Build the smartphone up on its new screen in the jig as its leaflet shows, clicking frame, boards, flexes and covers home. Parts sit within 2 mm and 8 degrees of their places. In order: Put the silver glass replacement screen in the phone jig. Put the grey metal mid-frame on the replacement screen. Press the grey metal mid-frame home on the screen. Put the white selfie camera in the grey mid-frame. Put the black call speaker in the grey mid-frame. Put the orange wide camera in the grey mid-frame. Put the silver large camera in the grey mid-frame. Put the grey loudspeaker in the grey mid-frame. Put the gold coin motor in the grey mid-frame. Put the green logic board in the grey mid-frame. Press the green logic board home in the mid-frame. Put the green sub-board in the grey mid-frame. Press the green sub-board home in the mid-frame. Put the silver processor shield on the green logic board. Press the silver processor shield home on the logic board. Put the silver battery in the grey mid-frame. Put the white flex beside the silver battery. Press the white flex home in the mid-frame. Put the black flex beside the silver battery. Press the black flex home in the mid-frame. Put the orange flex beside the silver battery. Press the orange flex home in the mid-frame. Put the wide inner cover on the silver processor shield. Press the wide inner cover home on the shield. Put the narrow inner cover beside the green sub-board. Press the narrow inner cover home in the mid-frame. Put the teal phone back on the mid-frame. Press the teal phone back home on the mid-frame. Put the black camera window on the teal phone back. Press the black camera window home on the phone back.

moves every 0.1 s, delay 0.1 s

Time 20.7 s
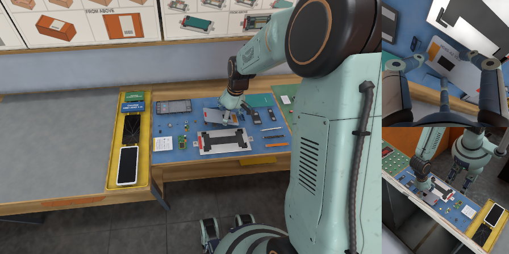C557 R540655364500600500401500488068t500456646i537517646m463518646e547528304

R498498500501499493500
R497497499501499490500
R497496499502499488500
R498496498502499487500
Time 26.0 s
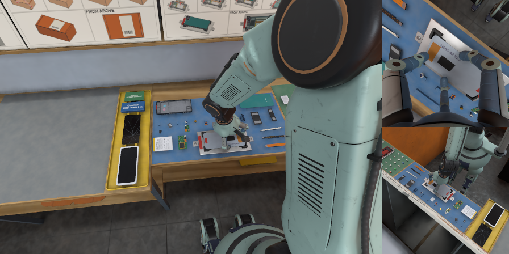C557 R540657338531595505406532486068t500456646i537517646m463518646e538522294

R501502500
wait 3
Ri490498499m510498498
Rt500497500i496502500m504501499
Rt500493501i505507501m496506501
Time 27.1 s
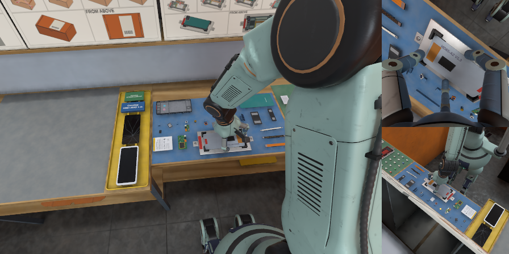C557 R541658338531595506406531486089t500447646i545525646m455526647e538522295

Rm499500500
Ri502502500
Ri502502501
R500500500m501500500
R500497500
R500494500500500501500
R502491500499500506500i500500499
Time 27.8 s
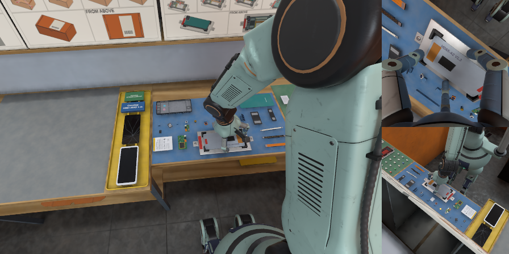C557 R541657338531595505406531486093t500446646i548528647m453527647e538522294

R504490500497500511500
R505490500496501514500i499499500
R505492501497500515500
R504494502497500515500
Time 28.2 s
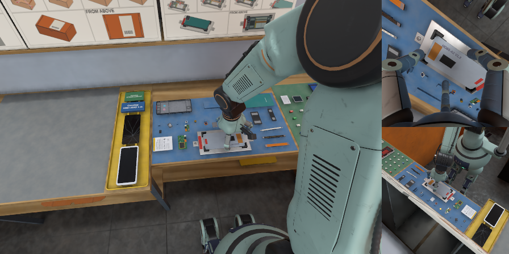C557 R541653338517598502403517485093t500446646i548528646m453528647e543518291

R503497501498500512500
R502499501499500507500
hold
hold
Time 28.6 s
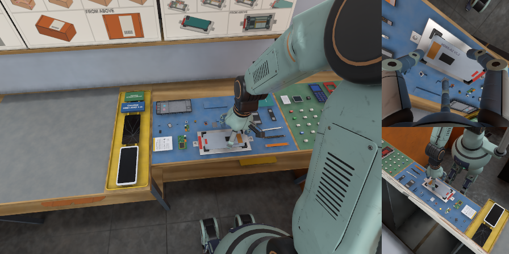C557 R542651339500600499401500485093t500446646i547527647m453528647e548517290

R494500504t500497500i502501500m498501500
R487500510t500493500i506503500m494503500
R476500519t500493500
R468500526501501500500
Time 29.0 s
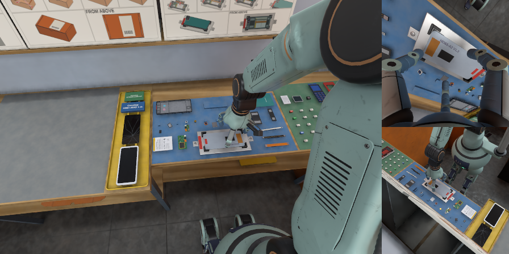C557 R540651341500600499401500485097t500443646i549528647m451528647e547518291

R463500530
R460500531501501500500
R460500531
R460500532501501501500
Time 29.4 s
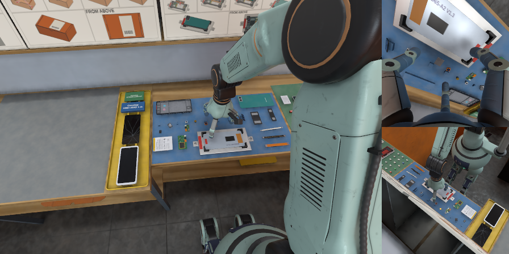C557 R524651353501600500401501486106t500439646i553530647m447530647e540523297

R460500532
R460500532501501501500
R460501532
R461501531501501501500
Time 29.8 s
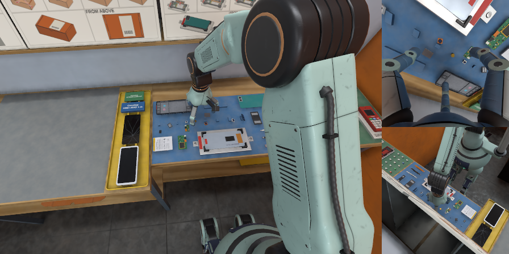C557 R507651367501600500401501488106t500439646i553530647m447530647e532532305

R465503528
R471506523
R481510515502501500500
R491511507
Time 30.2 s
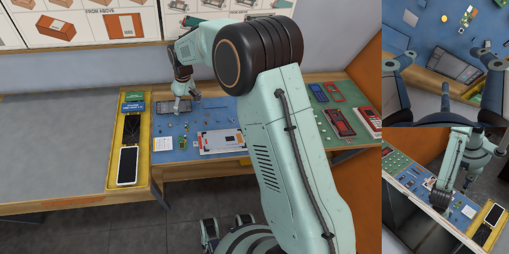C557 R492653379500600500401500489106t500439646i553530647m447530647e524544312

R497507503501500501500
R500502501
hold
hold
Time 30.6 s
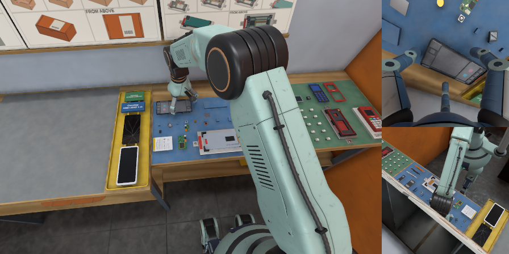C557 R489656381500600502401500489106t500439646i553530647m447530647e523547313

R500502502
R501504503
R501507504
R501509504
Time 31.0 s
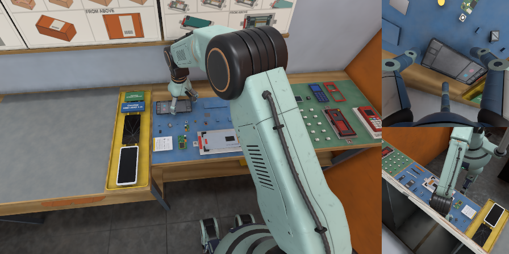C557 R489657381500600502401500489106t500439646i553530647m447530647e523548314

R500508502
R500506500
R500504500
R500503500
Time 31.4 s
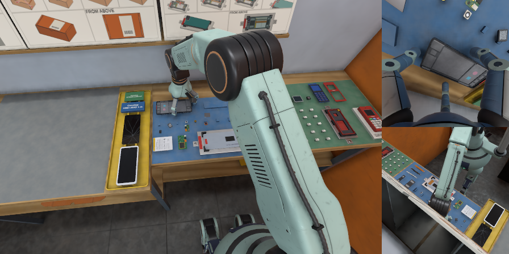C557 R490660382500600502401500489106t500439646i553530647m447530647e522550315

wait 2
R500500500
hold
Rt500509500i496498500m504497500
hold
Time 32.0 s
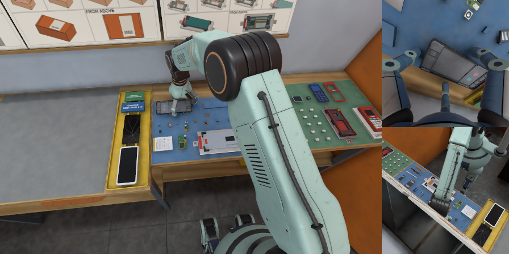C557 R490661382500600502401500489106t500439646i553530647m447530647e522551315

Rt500506500m504498500
Rt500501500i496498500m505498500
Rt500499500i496498500m505498500
Rt500500501i496498500m504497500
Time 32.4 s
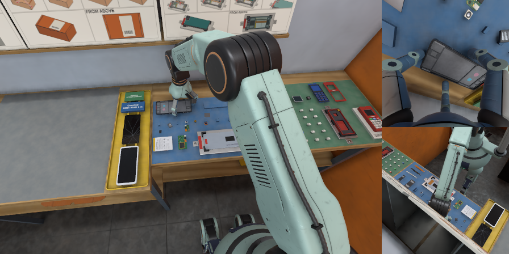C557 R490661382500600502401500489093t500446647i548528647m453527647e522551315

Rt500502500i496498500m504497500
Rt500503500i496498500m504497500
Rt500503500i496498500m504498500
Rt500501500i498498500m503499500
Rt500504499i493496499m507496499
Rt500508499i489493498m512494498
Ri488493498m512493498
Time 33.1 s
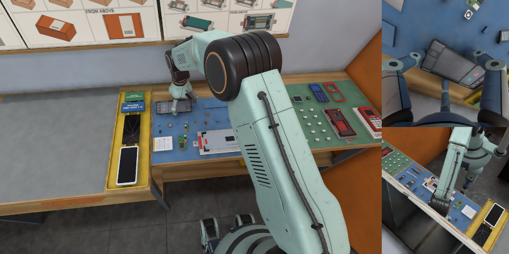C557 R490661382500600502401500489087t500447647i545526647m457525647e522551315

Rt500508500i489494499
Rt500511499i486493498m511495499
Rt500511499i486493499
hold
hold
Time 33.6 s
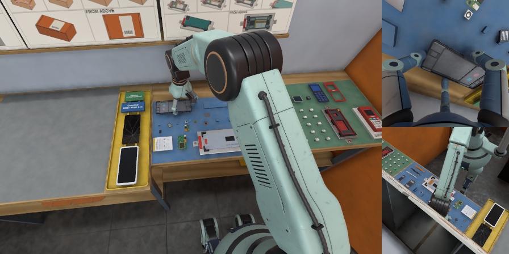C557 R490660383499600502401500489081t500450646i543524646m460522646e522550315

R499499500
R500497500
R500496497i487493498m513495498
R501495494
R505492492t500505500m515495498
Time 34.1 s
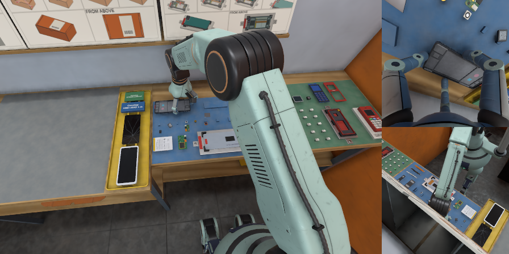C557 R490660382499600502401500489077t500454646i541522647m459522646e523549315

R511489490i487495498
R521490483501500500500i487496498
R530493476m515496498
R536496472501500500500
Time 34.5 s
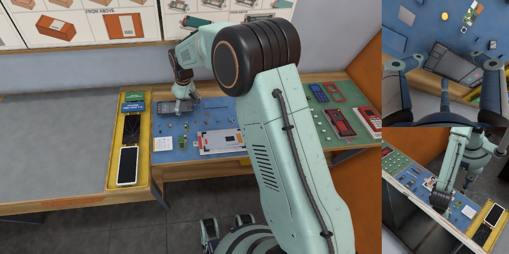C557 R495656377499600503401500489077t500454647i542522647m459522647e526542311

R538499470
R538500469501500500500t500505499i486497498
R538500469
R539499469
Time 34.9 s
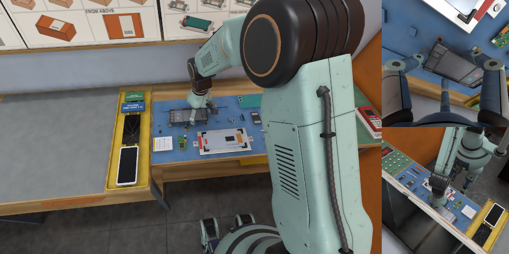C557 R508655366499600505401500489077t500454647i542522646m460522647e534530303

R539500469500500499500i486497498m515496497
R539500469501500499500
R538500469t500504499
R537500470500500500500m515497497
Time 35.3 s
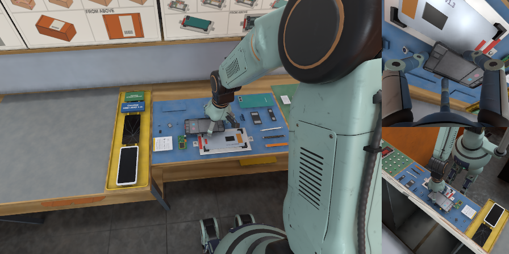C557 R527655351499600507401500489077t500455646i541523646m459522647e542522296

R534502473500500500500
R526503480501500500500t500503500i486497498
R516504487
R508503493500500499500
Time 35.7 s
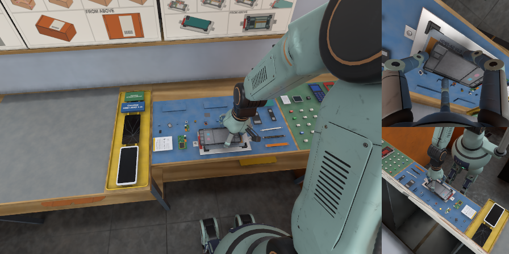C557 R541655340498600508401499489077t500455646i541524646m459523647e548518290

hold
Rt500502500
Rm516497497
Ri485498498
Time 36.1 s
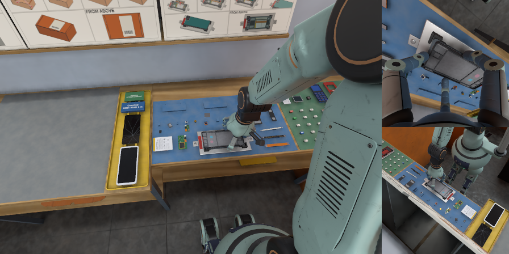C557 R544656338499600508401500489077t500455646i541524646m459523647e549517290

R502502500502499500500
R505504500503498501500m515497497
R504504500
R502503500t500501500
